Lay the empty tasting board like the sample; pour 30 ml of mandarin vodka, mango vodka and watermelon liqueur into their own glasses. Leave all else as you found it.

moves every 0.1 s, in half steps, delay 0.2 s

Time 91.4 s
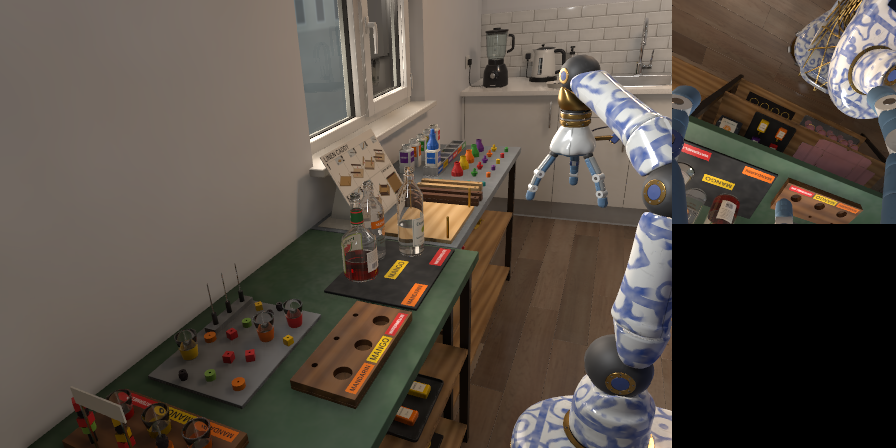C523 R617602507500600500448500415142t500418647i571541647m429541647e629579437

hold
R500498500
R500490500e500490500
R500482500e500480500
R500474500e502472499
R500466500e502464499
R500458500e498458501
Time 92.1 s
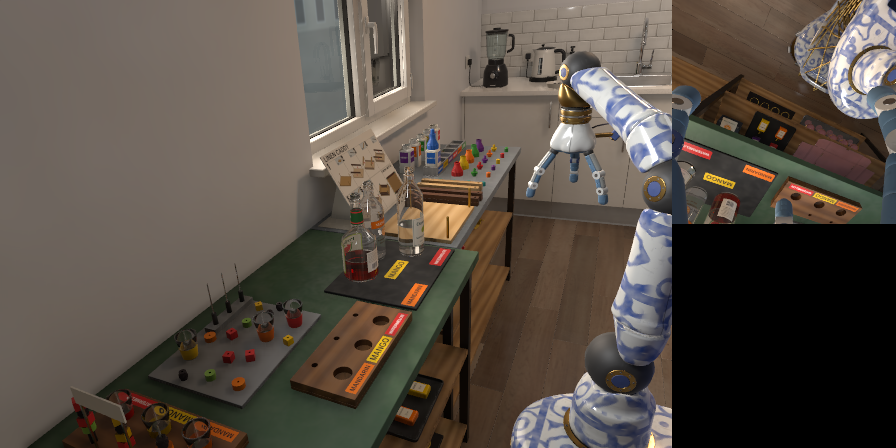C523 R617600507500600500448500415142t500418647i571541647m429541647e628576437

R500450500e495458504
R500450500e493460505
R500456500e496460501
R500458500e498460501
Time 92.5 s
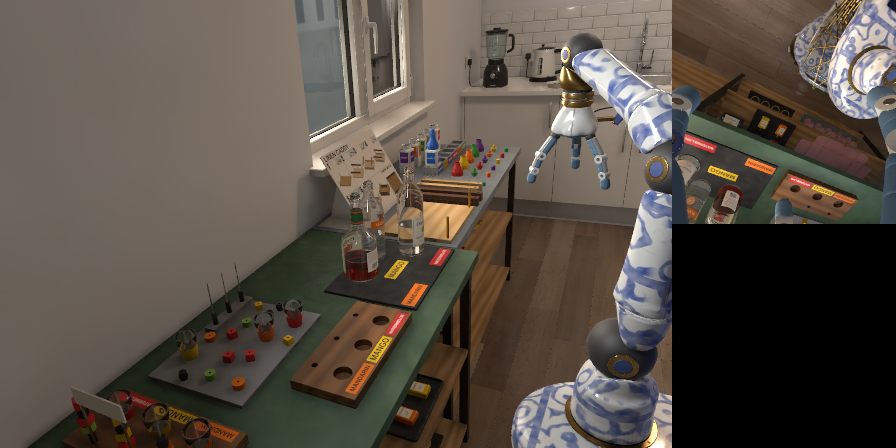C523 R617591507500600500448500415142t500418647i571541647m429541647e628568437

R500462500e500460500
R500460500e500460500
R500458500e501460502
R500460500e500460500
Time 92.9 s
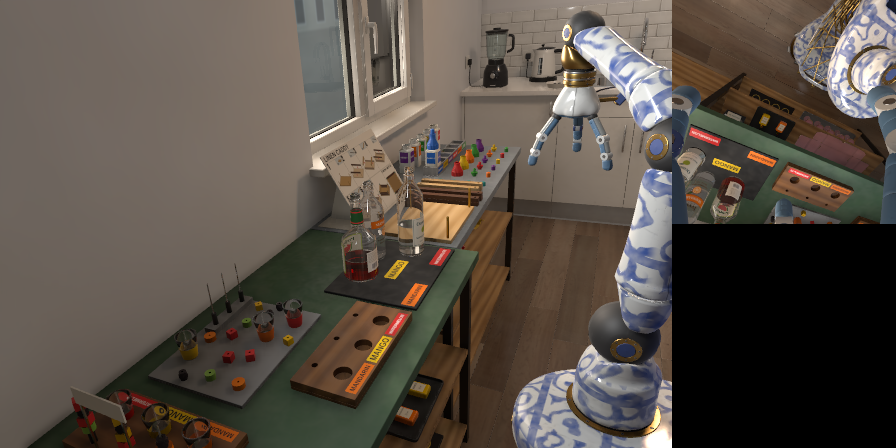C523 R617581507500600500448500415142t500418647i571541647m429541647e627559437

R501464502e502460499
R500462500e500460500
R500460500e500460500
R500458500e500460500
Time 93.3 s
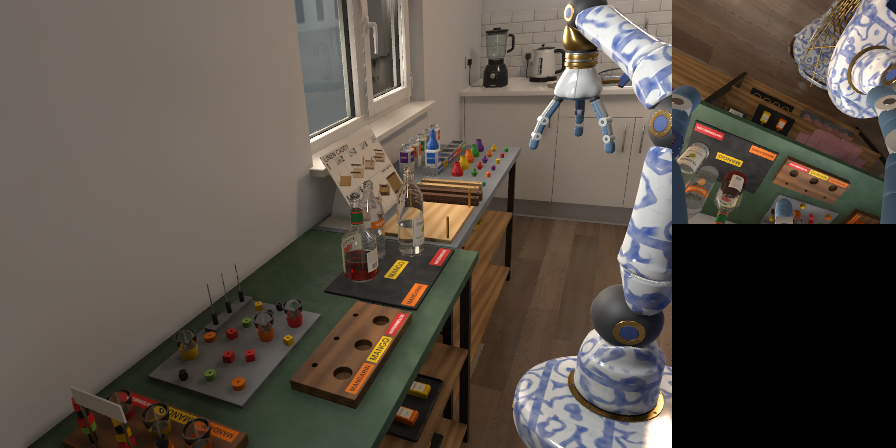C523 R617572507500600500448500415142t500418647i571541647m429541647e627550437

R500460500e502460499
R500460500e500460500
R500462500e500460500
R500460500e500460500
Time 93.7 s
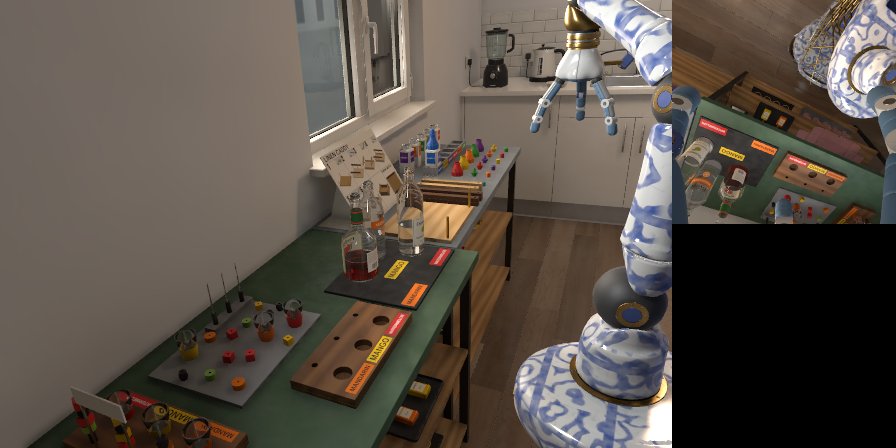C523 R617563507500600500448500415142t500418647i571541647m429541647e627541437

R500460500e500460500
R500460500e500460500
R500460500e500460500
R500460500e502460499
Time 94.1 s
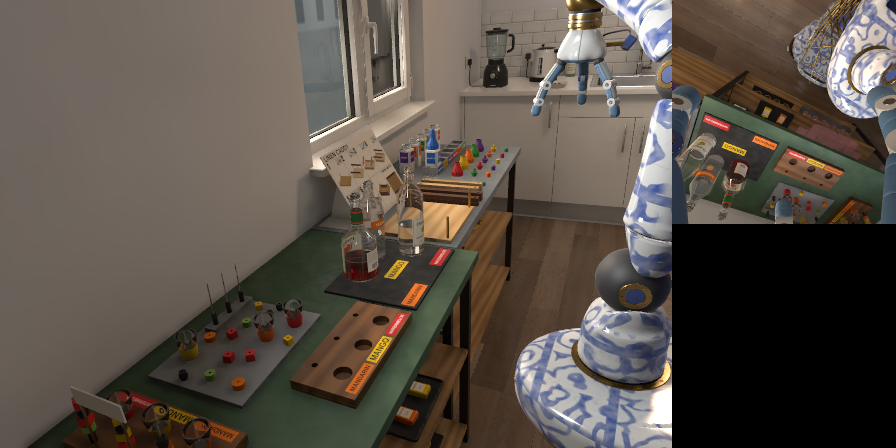C523 R617554507500600500448500415142t500418647i571541647m429541647e627532437

R500460500e500460500
R500460500e500460500
R500460500e500460500
R500462500e502460499
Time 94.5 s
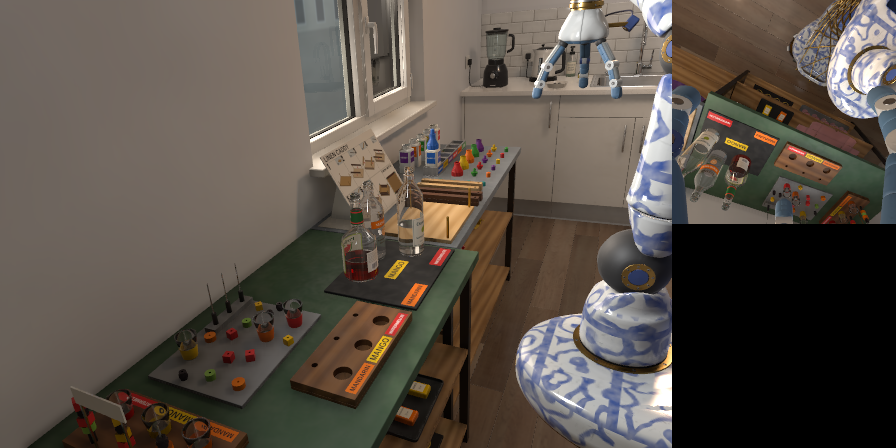C523 R617546507500600500448500415142t500418647i571541647m429541647e627523437

R500470500e508462497
R500478500e509466495
R500486500e504480499
hold
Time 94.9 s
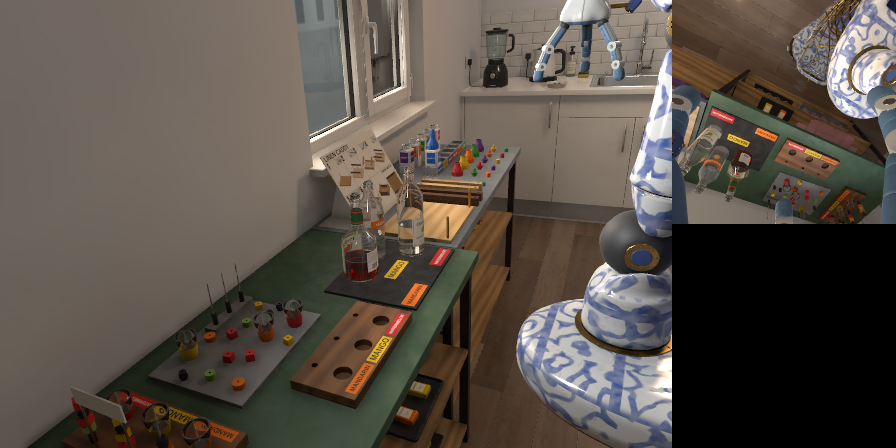C523 R617538507500600500448500415142t500418647i571541647m429541647e628515437

hold
hold
hold
B501501500
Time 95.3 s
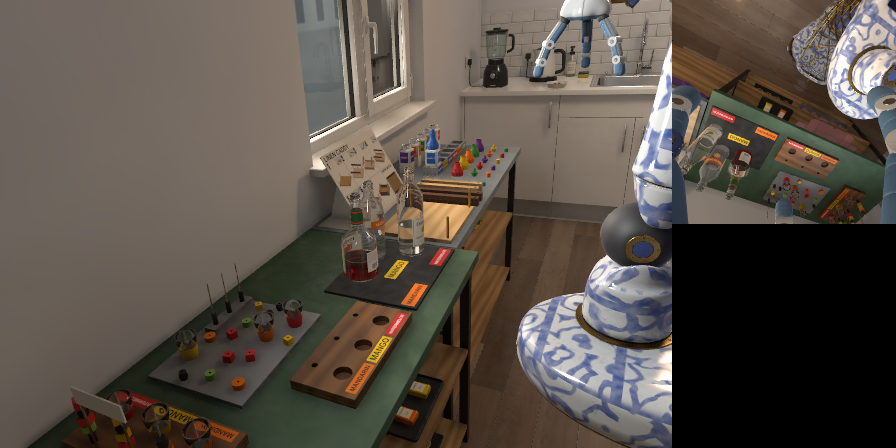C523 R617536507500600500448500415142t500418647i571541647m429541647e629512436

B507506501
B517513502
B528521503
B535527504
B539530504
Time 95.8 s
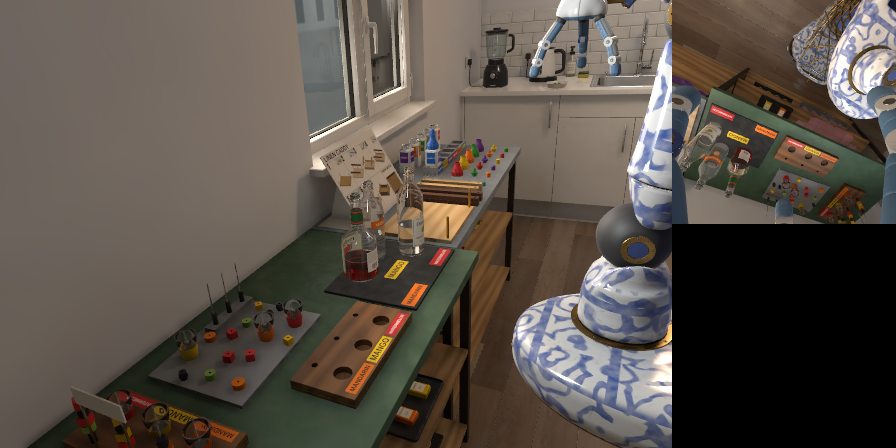C523 R613536507500600500448500415142t500418647i571541647m429541647e624512436

B540530504
B538529504
B534526504
B526520503
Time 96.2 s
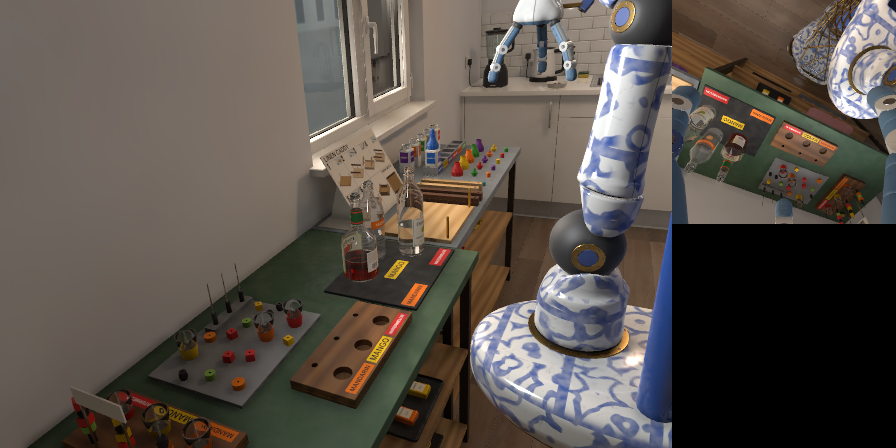C523 R591536504500600500449500414142t500418647i571541647m429541647e603512434

B516512502
hold
hold
B500500500
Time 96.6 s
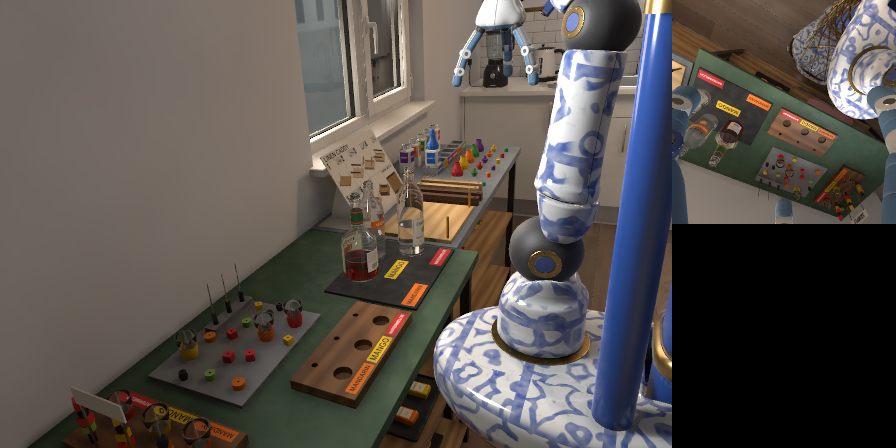C523 R575536502501600500450501414142t500418647i571541647m429541647e588512432

B502502500
B503502500
B504502500
B504503500
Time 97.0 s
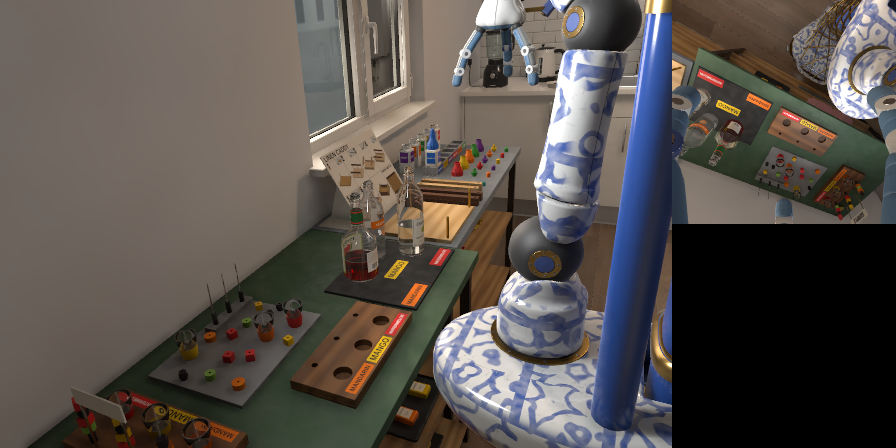C523 R575536502500600500450500414142t500418647i571541647m429541647e588512432

B505504500
B505504501
B506505501
B506505501
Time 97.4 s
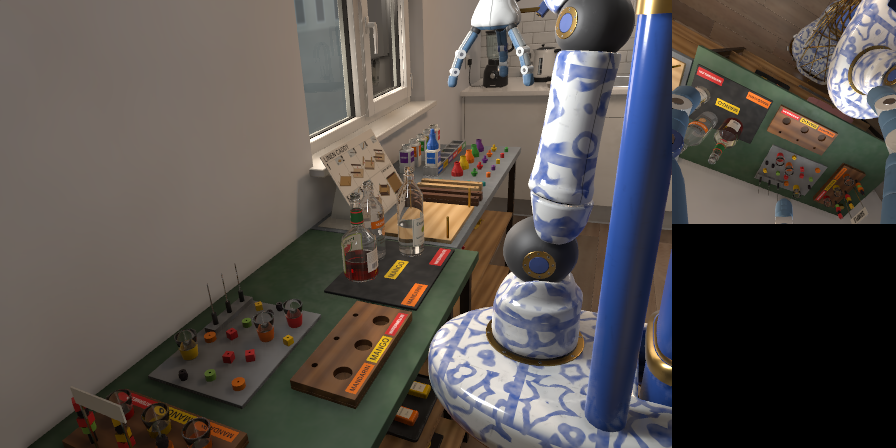C523 R573536502500600500450500413142t500418647i571541647m429541647e586512432

B507505501
B507505501
B508506500
B508506500
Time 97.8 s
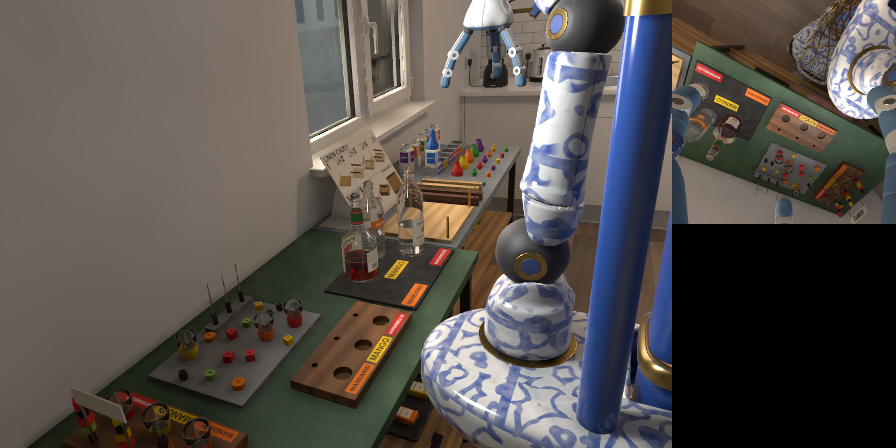C523 R569536502500600500450500413142t500418647i571541647m429541647e582512431

B508506501
B508506501
B508507501
B508507501
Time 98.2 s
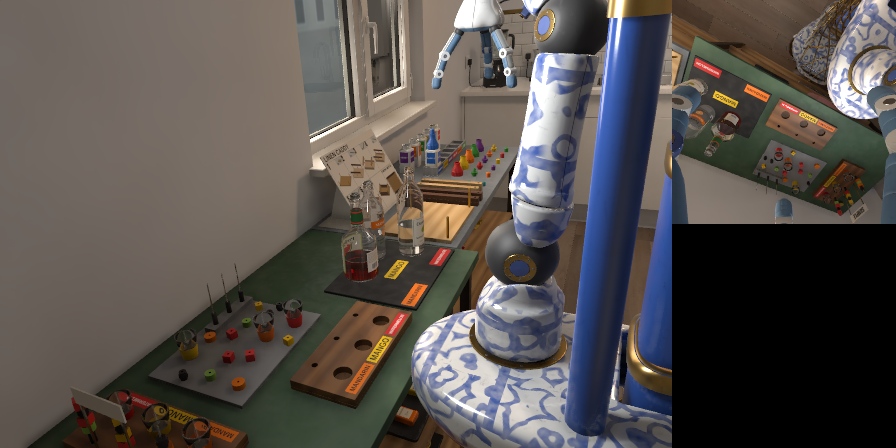C523 R564536501500600500450500413142t500418647i571541647m429541647e578512431

B508506501
B509506501
B509506501
B508506501
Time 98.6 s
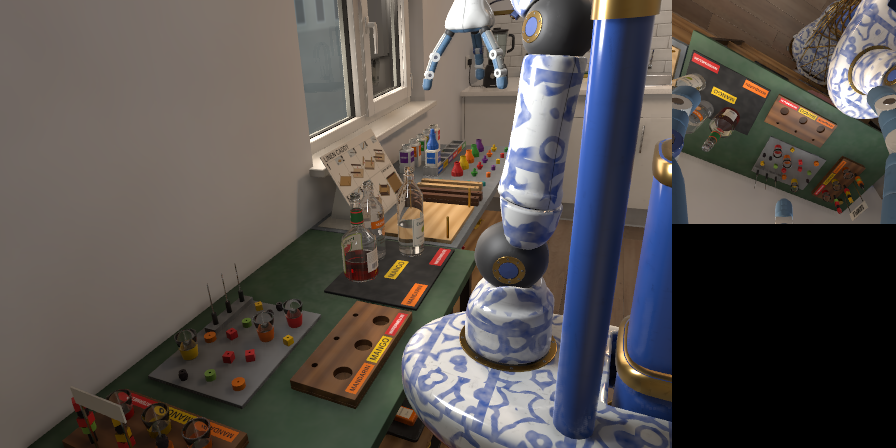C523 R560536500500600500451500413142t500418647i571541647m429541647e573512430

B507506501
B507506501
B507505501
B507505500
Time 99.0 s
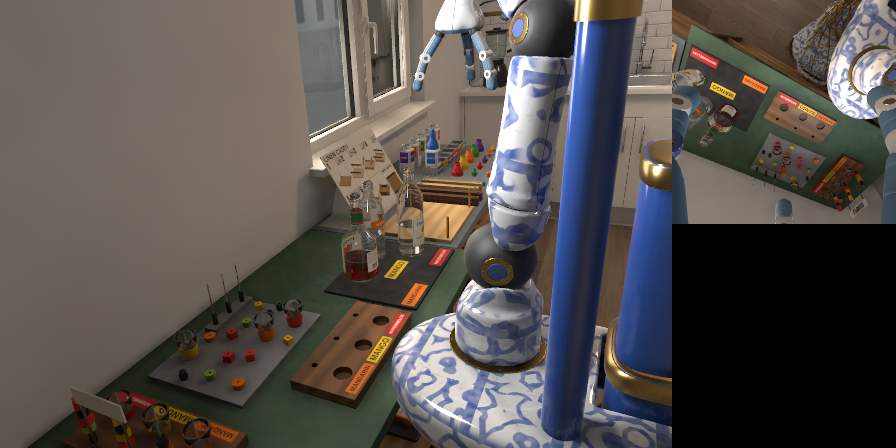C523 R555536500500600500451500413142t500418647i571541647m429541647e569512429

B506505500
B505504501
B505503501
B504503500
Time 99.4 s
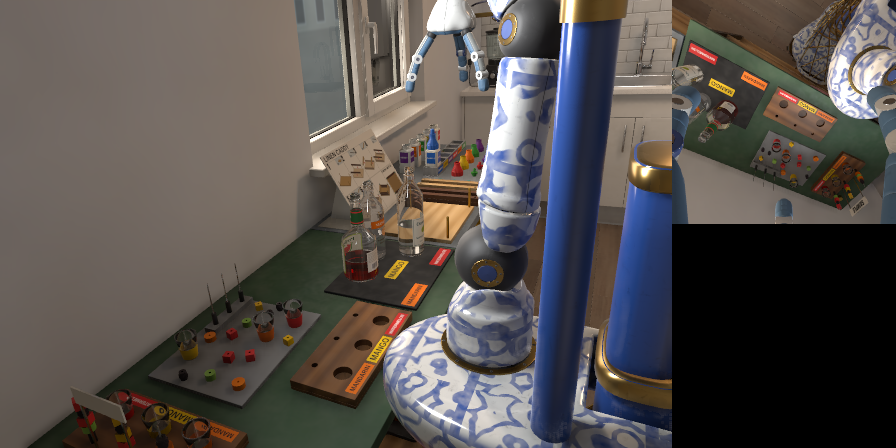C523 R551536499500600500451500413142t500418647i571541647m429541647e565512429

B504503500
B503502501
B502502501
hold
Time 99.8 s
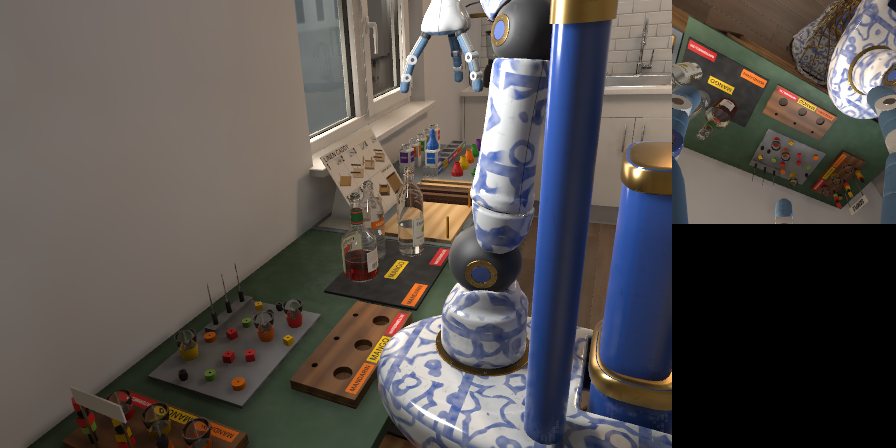C523 R549536499500600500451500413142t500418647i571541647m429541647e563512429

hold
hold
hold
hold
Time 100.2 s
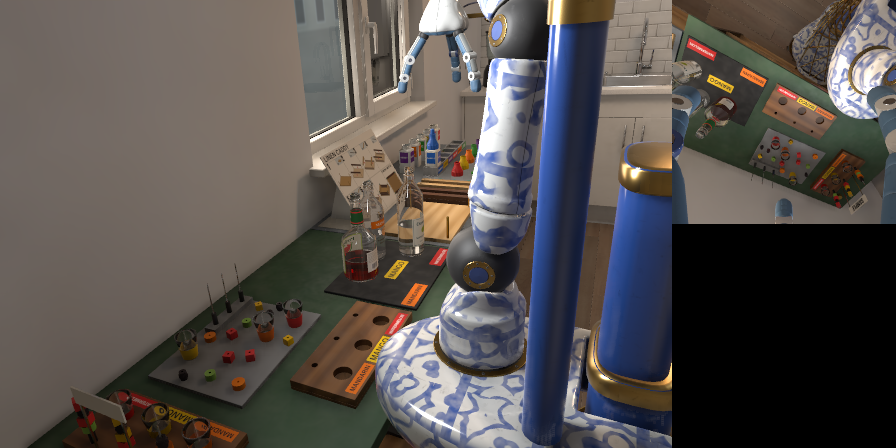C523 R548536499500600500451500413142t500418647i571541647m429541647e562512428

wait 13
R496500499
R477506495500502500500
R454516490500506500500
R434534487500510500500
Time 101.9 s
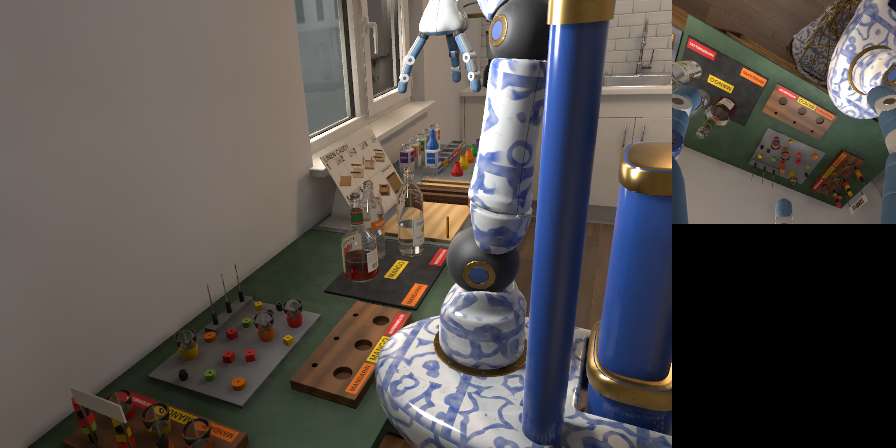C523 R548536499500600500451500413142t500418647i571541647m429541647e562512428

R422550483500512500500
R419556481500512500500
R420558483499514503500
R420558483499514503500
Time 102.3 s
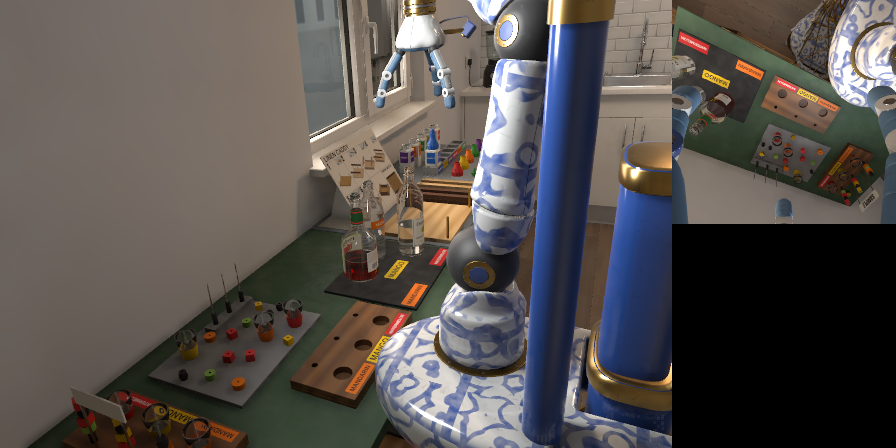C523 R534543496501600500445501416142t500418647i571541647m429541647e564512427

R419558481501514502500
R420558483501514502500
R418560484501512502500
R418560482501512502500
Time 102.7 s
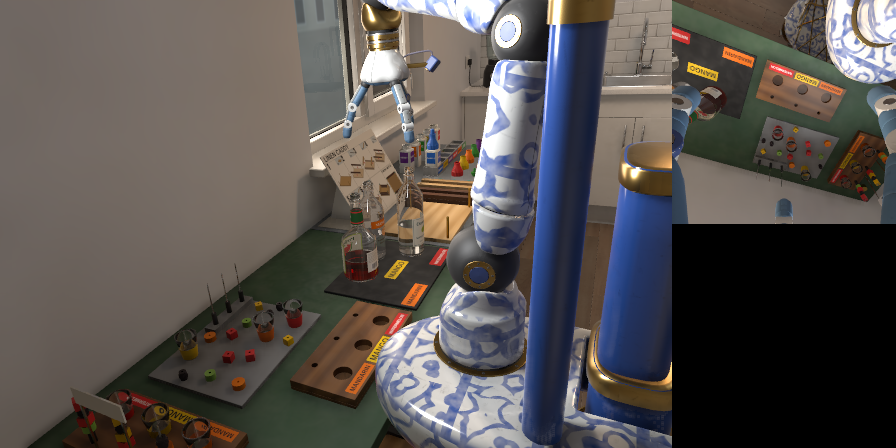C523 R517556491501600500437501422142t500418647i571541647m429541647e562512426

R420558483501514502500
R420558483499514503500
R420558483499512503500
R420558483501512502500
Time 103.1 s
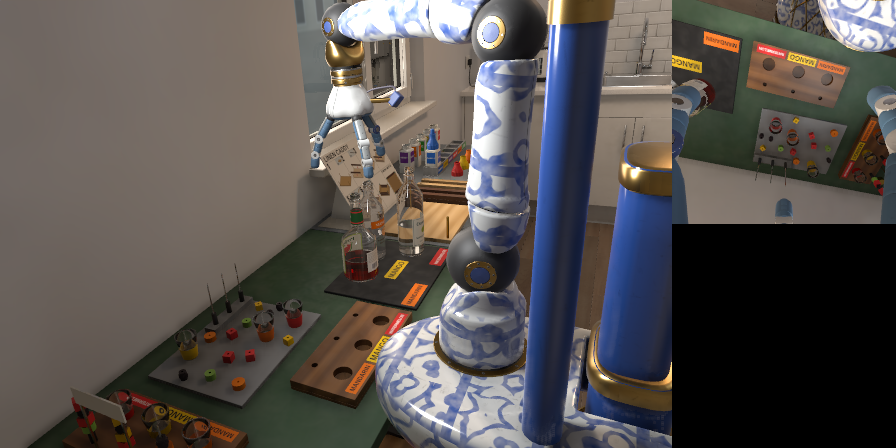C523 R499570487501600500429501429142t500418647i571541647m429541647e555511428

R418558484501514502500
R418558484501514502500
R420558483501512502500
R418560482501512502500
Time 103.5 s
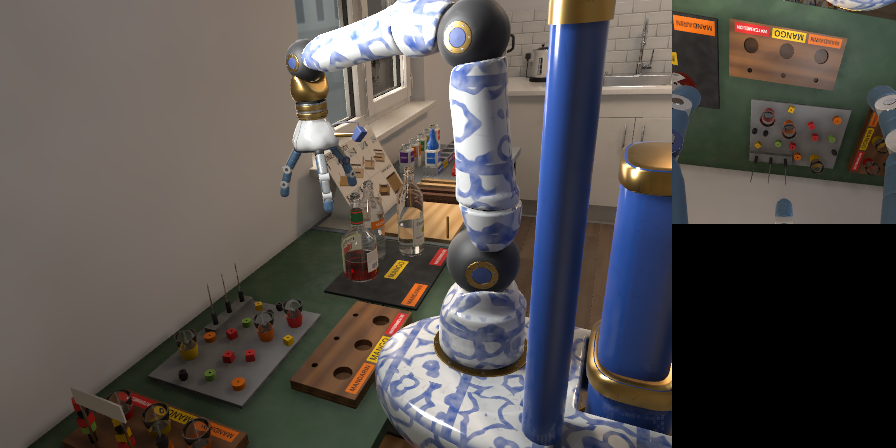C523 R481583483501600500422501437142t500418647i571541647m429541647e543511431

R421558485501514502500
R432548488501512502500
R448536491501508502500
R473518495
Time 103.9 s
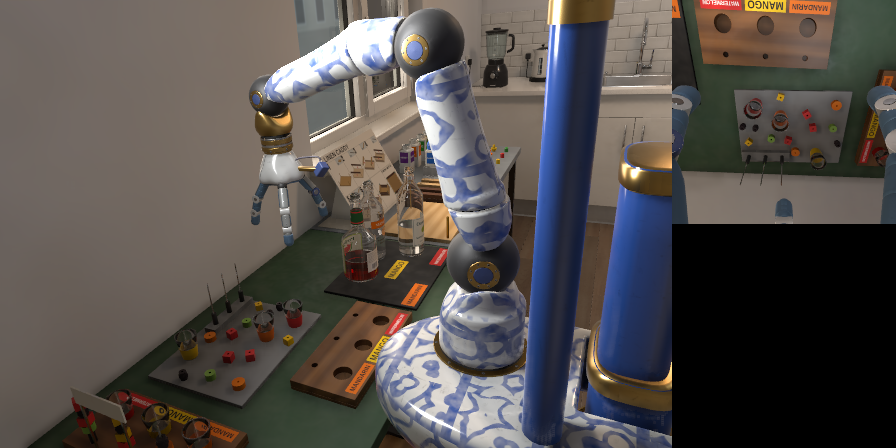C523 R464597478501600500416501445142t500418647i571541647m429541647e529514434

R491504499
hold
hold
R501516516t500503500i498499500m502499500
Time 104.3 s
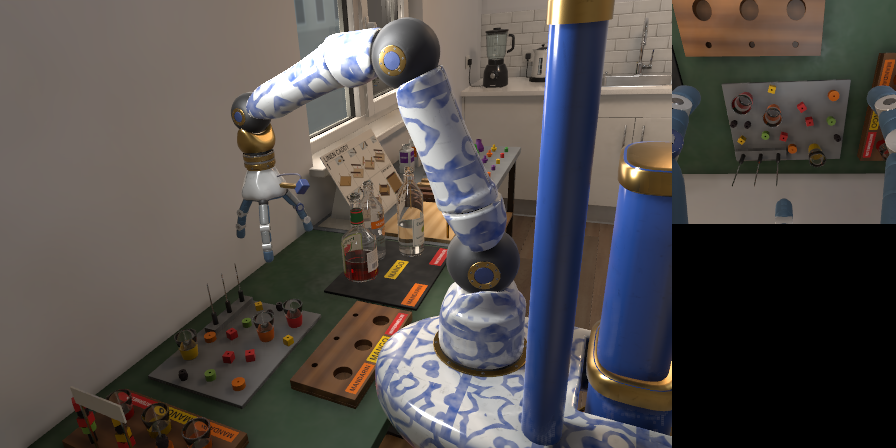C523 R457601477501600500414501448142t500418647i571541647m429541647e522516435

R501536534t500508500i493496500m507496500
R499558545t500512500i490494500m510494500
R500574549501502502500t500510500i491495500m509495500
R503582550t500508500i491495500m509495500
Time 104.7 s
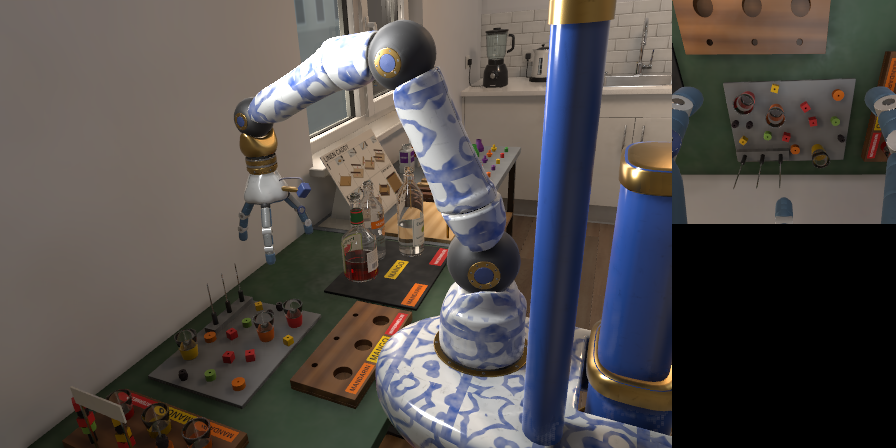C523 R457605480501600500415500448140t500422647i568539647m432539647e520517437

R503582550t500506500i491495500m509495500
R501584551t500505500i491495500m509495500e450534532
R500582549t500506500i491495500m509495500
R500582549502502499500t500507500i491495500m509495500
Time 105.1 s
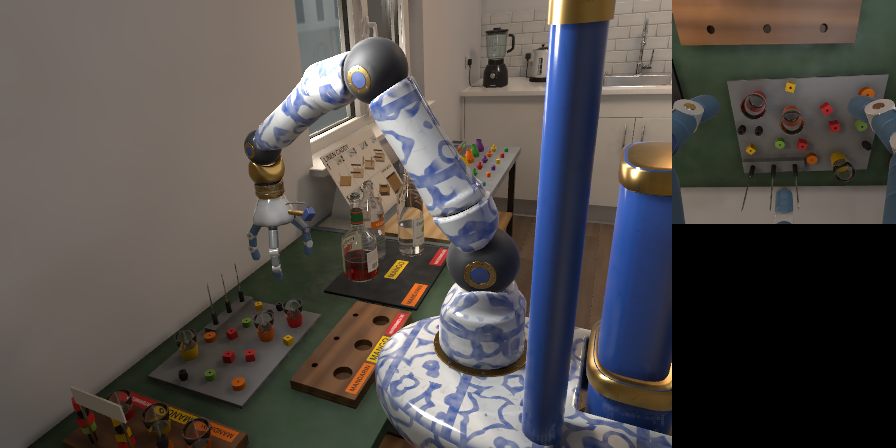C523 R457623491500600499414500449114t500434647i556532647m444532647e510522444

R500580549t500507500i491494500m509494500
R500570542t500508500i490494500m510494500
R500550532t500508500i490494500m510494500
R501528516t500508500i495497500m505497500
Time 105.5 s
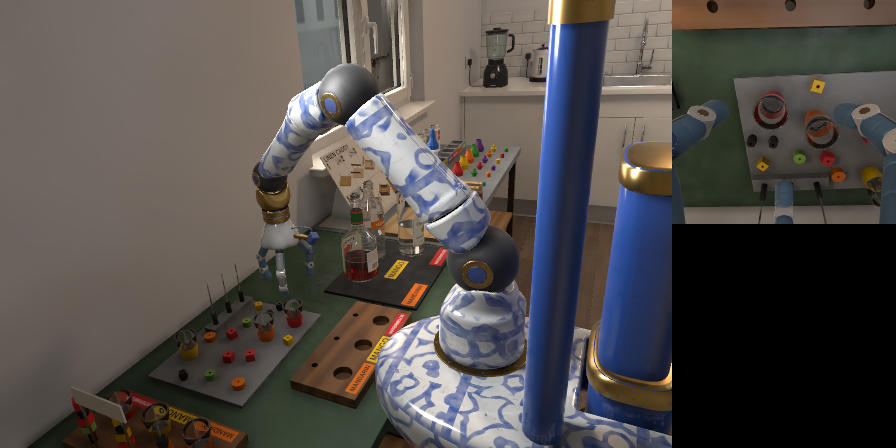C523 R456641502501600499414500449092t500442647i545526647m455526647e500532453

Rt500508500i495498500m505498500
Rt500510500i497498500m503498500
Rt500503499i494496498m506496498
Rt500515496i479488493m521488493
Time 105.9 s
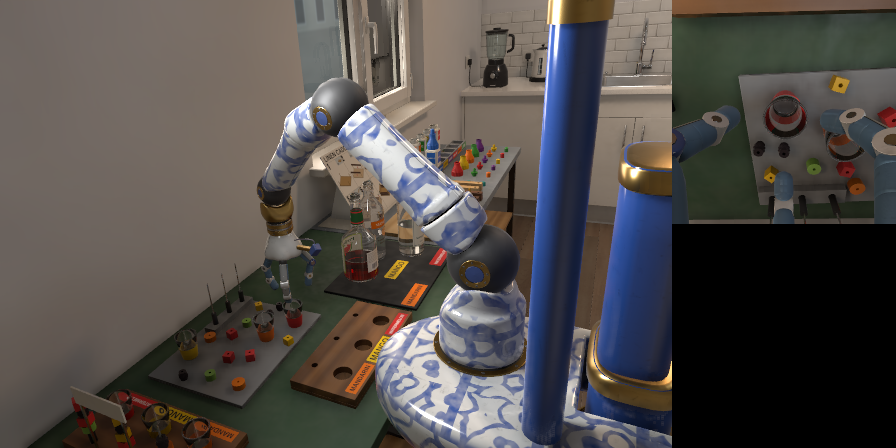C523 R456649506500600500414500450073t500452647i537521647m463521647e497536457

R500502500t500504500i499500500m501500500
R501520497t500511498i491495498m509495498
R501540496t500497502i510506503m490506503
R499550498
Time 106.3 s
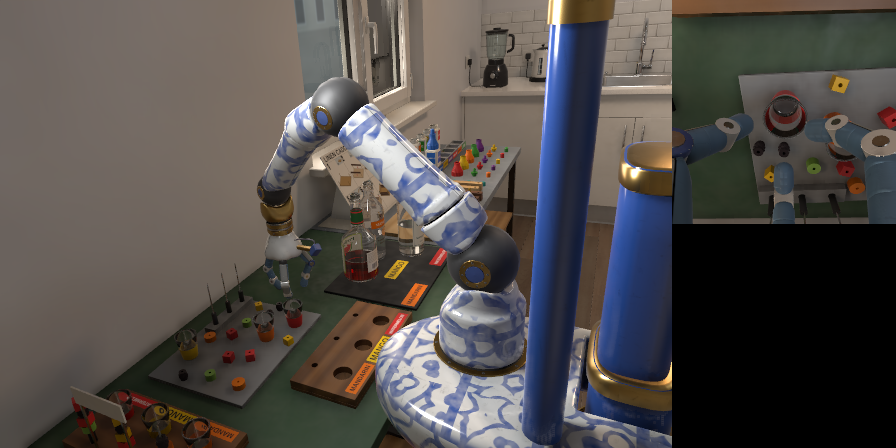C523 R456649506500600500414500450044t500464645i524514644m476514644e497536457

R499550498
R499538498
R500524500t500499500
hold
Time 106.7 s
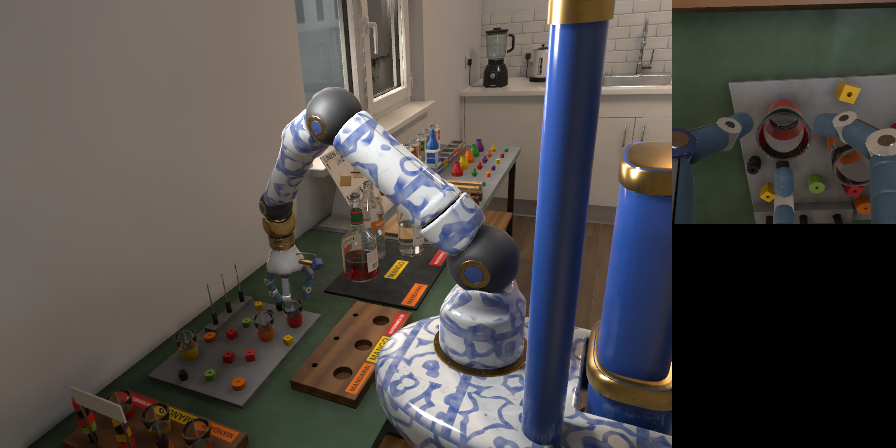C523 R456659506500600500414500450059t500462647i532519647m468519647e494540460

R500502500
hold
hold
Rt500503500i498499500m502499500
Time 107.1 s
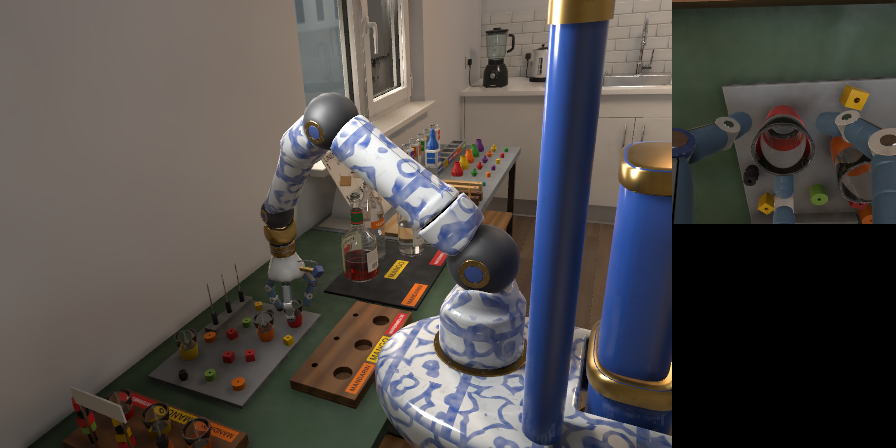C523 R456662506500600500414500450061t500461647i533519647m467519647e493542461

Rt500506500i496497500m504497500
Ri496497500m504497500
Rt500506500i496497500m504497500
Rt500506500i495498500m505498500
Rt500506500i495498500m505498500
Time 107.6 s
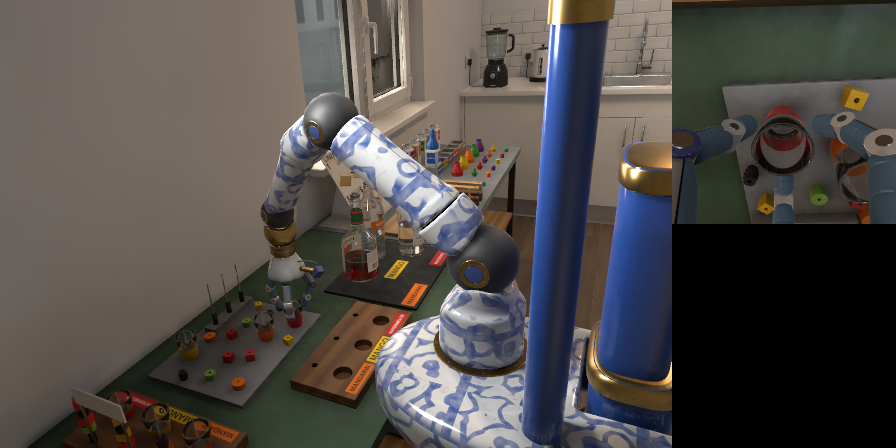C523 R456662506500600500414500450052t500467647i530517647m470517647e493542461

Rt500506500i495498500m505498500
Rt500501500i499499500m501500500
Rt500504498i495497498m505497498
Rt500507497i491494496m509494496
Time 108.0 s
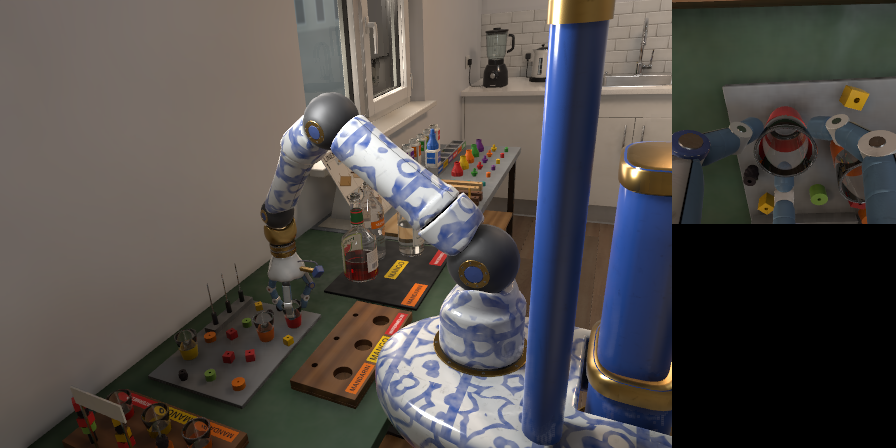C523 R456662506500600500414500450043t500472647i526516647m474516647e493542461

R502496499t500510496i488493495m512493495
R508476499m511493496
R522458497
R555460494
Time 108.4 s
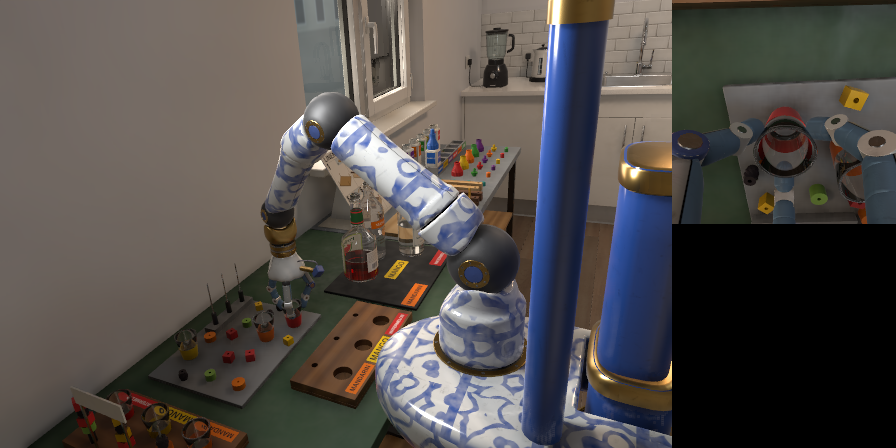C523 R457661506500600500414500450041t500473646i526515646m475515646e493542460

R587472489
R599482487e551456489
R603486485e551462489
R601488486e552464492
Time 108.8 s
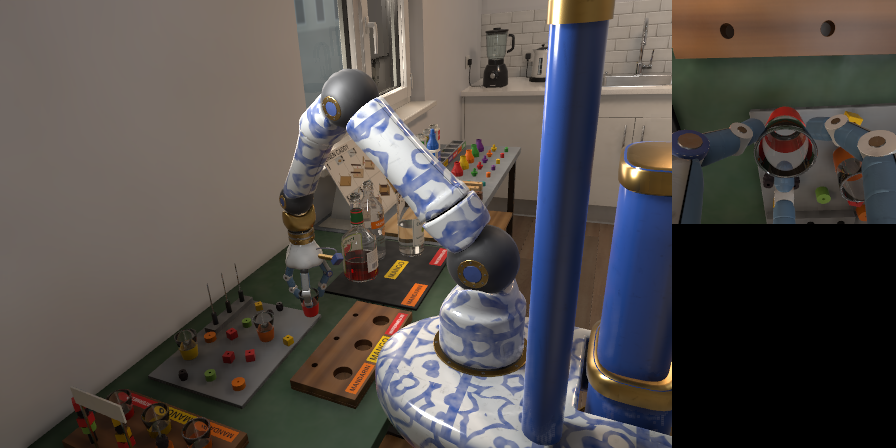C523 R471654504500600500414500450041t500473646i525515646m475515646e502533458

R604488487e553468494
R604488487e554470492
R597490485e551476493
R574500489e534486499
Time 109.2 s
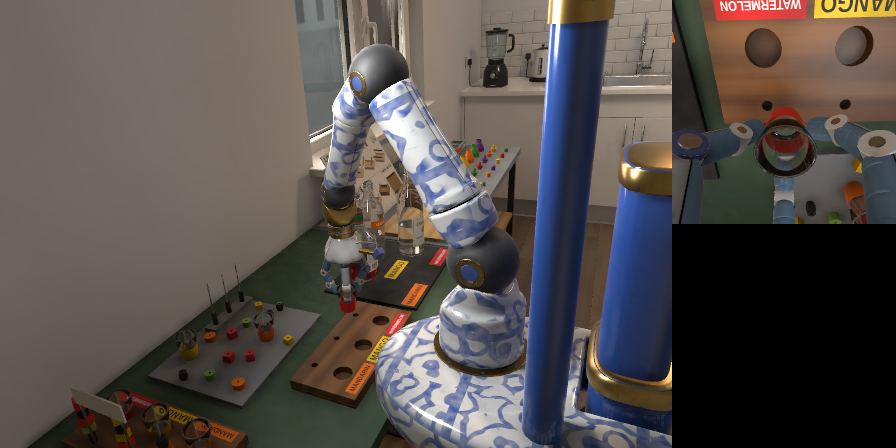C523 R494651501499600500414500449041t500473646i525515646m475515646e514525456

R547512494e515498507
R522510497e503502508
R506502500e499502503
R500500500e498502501
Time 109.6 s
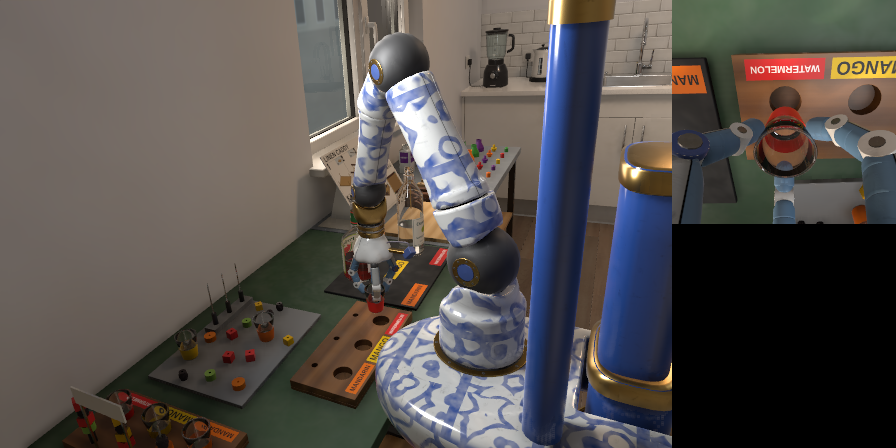C523 R508652500500600500414500449041t500473646i525515646m475515646e522521456

Re498502501
hold
hold
R503512497
R508524493
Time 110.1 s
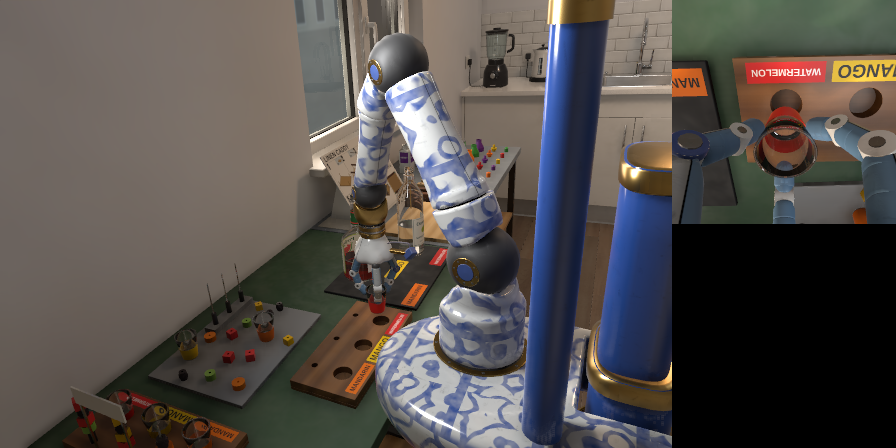C523 R508652500500600500414500449041t500473646i525515646m475515646e522521456

R508530493
R504532494
R501528497
R502522499
